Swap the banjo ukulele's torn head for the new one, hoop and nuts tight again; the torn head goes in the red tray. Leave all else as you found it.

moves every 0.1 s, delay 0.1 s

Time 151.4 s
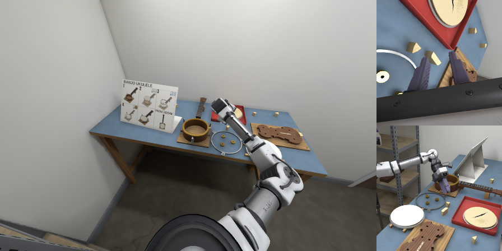C541 R571622403553568550550427546034e575600296

R516498435505499495500e524515438
R516499435505500494500e520513435
R515500436505500494500e515513433
R515500436505499494500e509512430
R515502436505499495500e503511427
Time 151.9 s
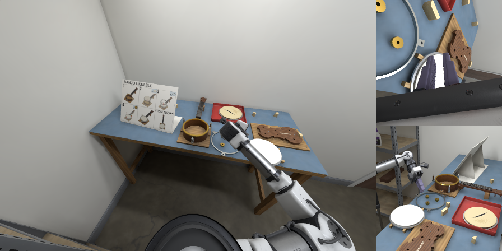C541 R579622370559557557541418539014e587607264

R515504437504500496500e498509424
R513508444503500497500e492508430
R512512453
R510517469
R509518483500500500500
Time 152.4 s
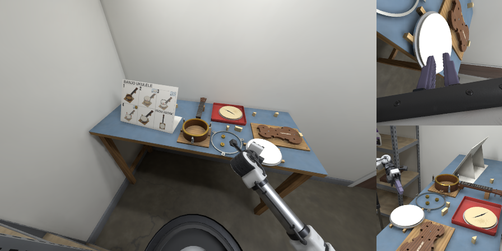C541 R586625342562550560536413535014e585612228

R505513494
hold
hold
hold
R501506499505500495500
R502514499510500490500
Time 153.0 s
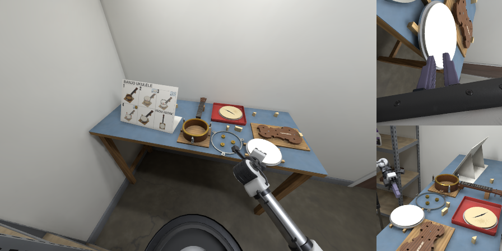C541 R587629340562550560536413535014e582614220

R501521498515501486500
R501523498518501484500e473532479
R502523499517500483500e481520486
R503519501515500484500e489512494
R505513504512500488500
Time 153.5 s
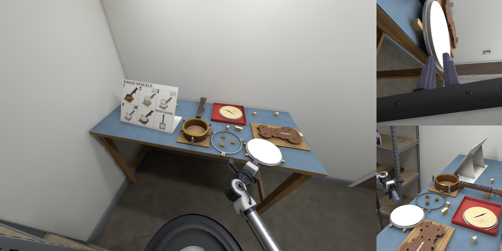C541 R588639339571518568513402512014e572626212

R506509506509500492500
R505504504504500495500
hold
hold
hold
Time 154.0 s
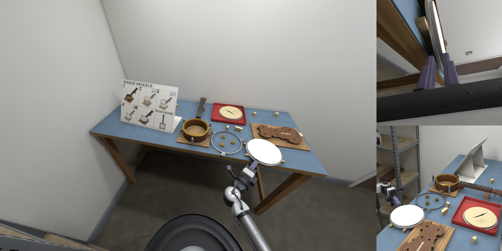C541 R590644340572500570499400500014e570631213

R501502502
R502503504
R503503505
R505501505
R506500506
R505500506500499501500
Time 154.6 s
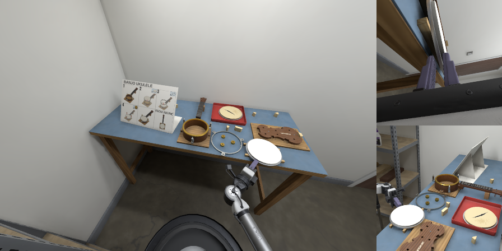C541 R591645342572500569500400500014e570631214

R504500504
R503500502500500500486
R502500501
hold
hold
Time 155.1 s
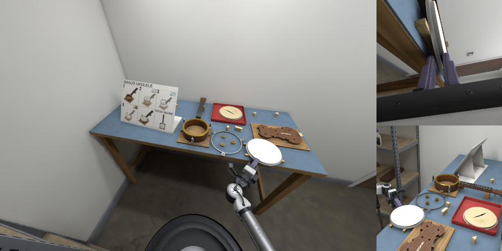C541 R593645344572500570500400500011e571631216

hold
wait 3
R500497500
R500494500
R500488500
R500483500
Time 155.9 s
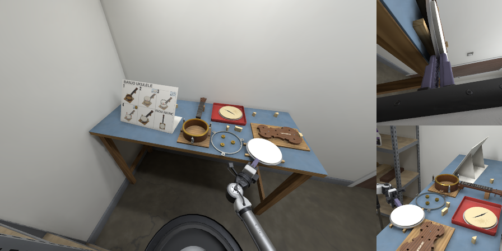C541 R593644344572500570500400500005e571631216

R500477500
R500475500
R499483500
hold
hold
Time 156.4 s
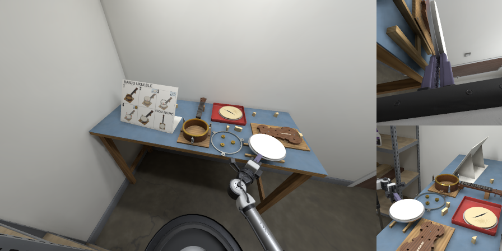C541 R593634344572500570500400500005e573627215

hold
hold
R494489504500498500500
R485478507500495500500
R474470512499491501500
R465468516498488501500
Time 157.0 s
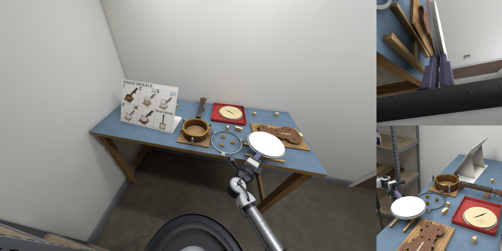C541 R591629346570500572500400500005e575626216

R454470522498484501500
R446476525498480501500
R440484527497478502500
R438490528496476502500e516478528
R436494528496476501500e516478532
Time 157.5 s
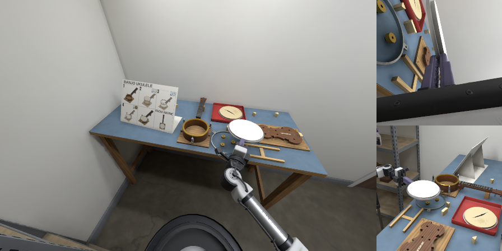C541 R567616357545506589502400505005e582617225

R436496527496476501500e514478535
R436497527496477501500
R439499526496478500500
R445502523497481500500
R453504519498484500500
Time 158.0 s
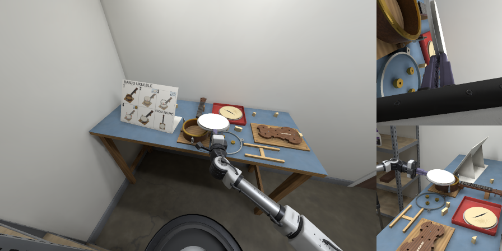C541 R534614371506513599500401513005e589606244

R463504515498489500500
R474504511499492500500
R486503506
R495502502
R499500500500500500500
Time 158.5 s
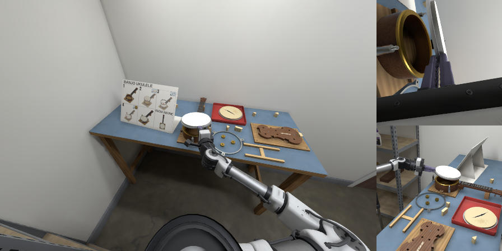C541 R516616378487516598497401516005e589605258

hold
hold
R501512501
R501523502
R501524502e495517497
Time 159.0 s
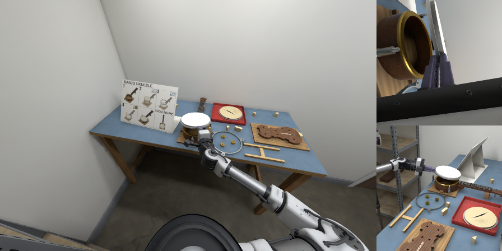C541 R516618379487516598497401516005e588606258

R500518501
R500513497501500501500
R501509495502500501500
R502508495503500501500
R501508497505500501500
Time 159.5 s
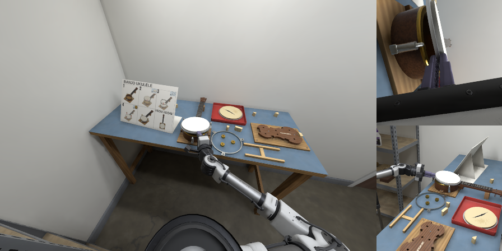C541 R517627378487515598498401515005e586614254

R500510498506500501500
R500511499507500501500
R500511500507500501500
R500510500506501501500
R500508500504500500500
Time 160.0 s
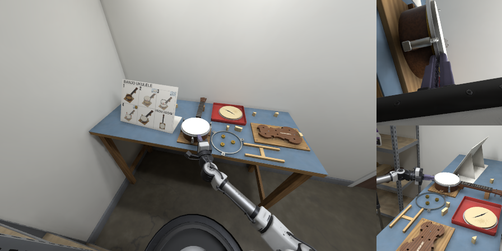C541 R517632377487505599500400505005e579628247

R500506500503500500500
hold
hold
hold
R500501500500500501510
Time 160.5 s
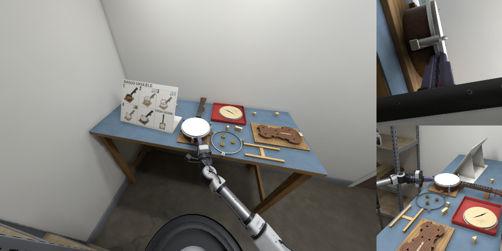C541 R517634377487500599499400500005e575634244

R500501500500500501509
hold
R500501500499500500500
hold
hold
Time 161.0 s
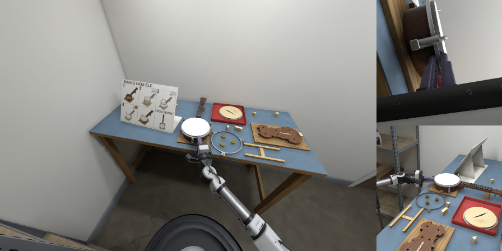C541 R517635377487500599500400500014e575635243

R501500496500500500510
R502500489499500500500
R502497486495500500500
R502493490487500499500
R501491494480500497500
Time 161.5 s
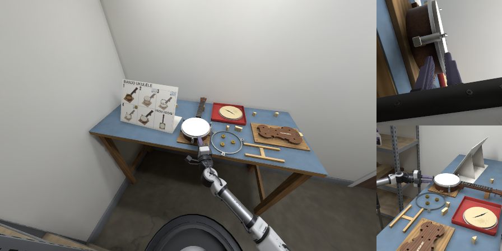C541 R517634373487503599500400503024e577631241

R501489495475500496500
R501487494472500496500
R501486492470500495500
R503487491470502496500
R507487491469505497500
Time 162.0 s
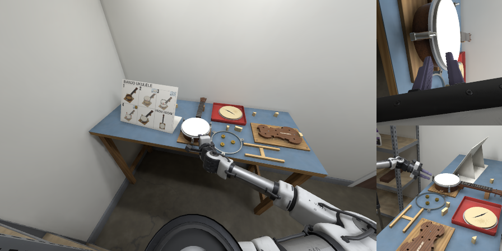C541 R518628371489544589494410544024e592584260

R511488491469509498500e475407523
R513488491470513498500e479445520
R516489490470517500500e490487519
R518492488470520503500e496508520
R521492488470525505500e497513522
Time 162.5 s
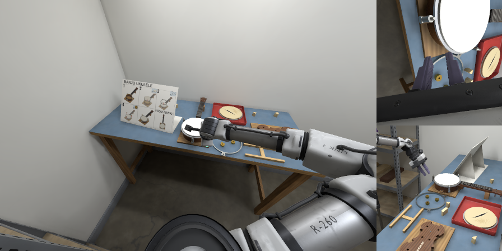C541 R523621366503583555504444583024e584549272

R523493487471532508500e496514522
R525493487474540511500
R527495488480548512500
R528498490486555510500e500498498
R526501492493558506500e502493490
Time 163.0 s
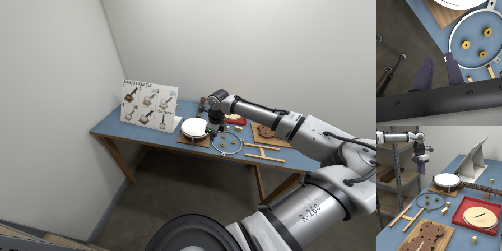C541 R535617360505600508562490578024e582554280

R526504494497558503500e503492486
R525510494500558501500e503494486
R523519495500554499500e507510489
R518530496500544499500e509521493
R513536498500530500500
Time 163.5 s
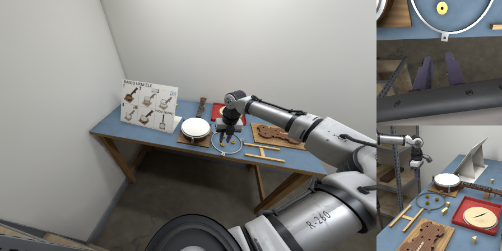C541 R548621356500600500599500488024e584552274

R506533499500515500500
R501524499
R499512499
hold
R500500500
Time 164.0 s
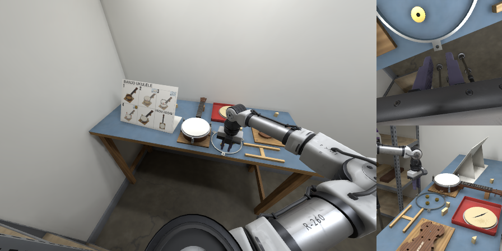C541 R551635356500600500592500461024e586561274

hold
R500504501
R500514502
R499524503e500509506
R499529503501501500500
R500527503
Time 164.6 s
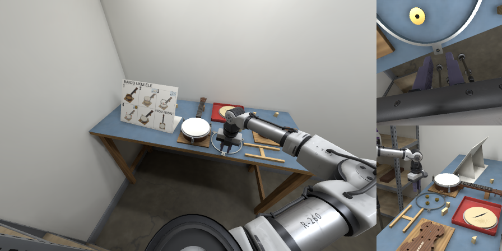C541 R551640356500600500592500462024e587563275

R501519504
R501511504500500499476
hold
hold
R501500500
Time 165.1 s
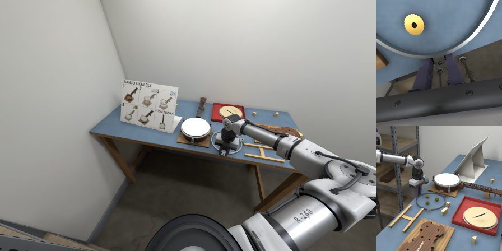C541 R551649358501600500592499461024e586568278

hold
hold
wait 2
R500496500
R500492500
R500485500
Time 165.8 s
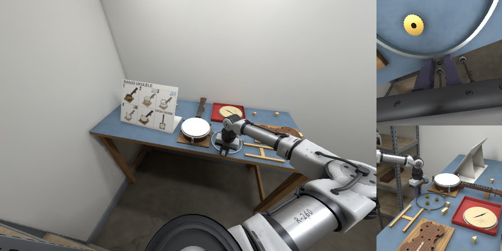C541 R551648358501600500592499461017e586568277

R500481500
R500478500
R500480500e499488497
R500487501e499491498
Re500496498
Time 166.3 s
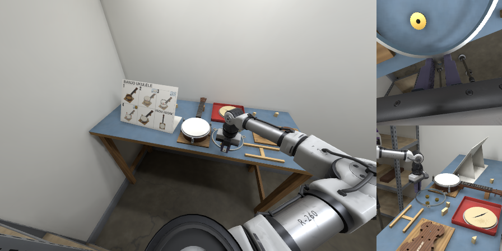C541 R551640358500600500592500461017e586564276

hold
hold
R500488500501499500500
R498476500501498500500
R493465503502497499500e496481499
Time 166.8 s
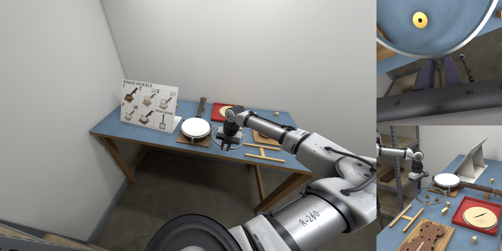C541 R551636358500600500592500462017e586562276

R485462505501496499500e493479505
R471465511501495500500e488482517
R458475516501495500500e485488526
R449487519501495500500e481493535
R446494520501496499500e478496539
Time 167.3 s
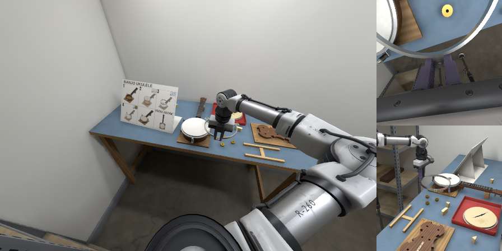C541 R537620363500600501595500469017e582554282

R446498519501496500500e476499539
R448500519501495500500e474499537
R455504516501496500500
R465508513501497500500
R480515508501497500500
